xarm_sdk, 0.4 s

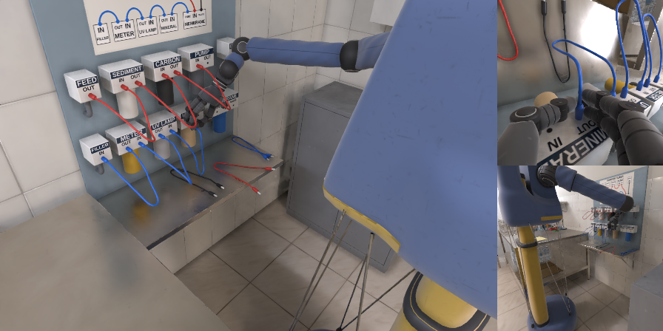R 896 -14 987, 16 58 -80, -8 82 57, 9, tips 0 -17 176, 15 12 177, -15 17 177. Base. Camera -124 678 1644, 58 -58 -57, -69 -73 4
arm.set_servo_cartesian([895.7, -14.1, 986.8, 144.4, 10.2, 178.2])
arm.set_gripper_position(48)
arm.move_thumb(0.0, -17.0, 175.6)
arm.move_index(15.2, 11.5, 177.3)
arm.move_middle(-15.2, 16.7, 177.1)
base.move(0.0, 0.0, 0.0)

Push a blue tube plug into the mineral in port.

arm.set_servo_cartesian([895.0, -14.4, 987.5, 144.3, 10.3, 178.3])
arm.set_gripper_position(158)
arm.move_thumb(0.0, -25.7, 176.5)
arm.move_index(15.2, 24.1, 178.0)
arm.move_middle(-15.2, 24.3, 178.1)
base.move(-0.3, 0.0, 0.0)
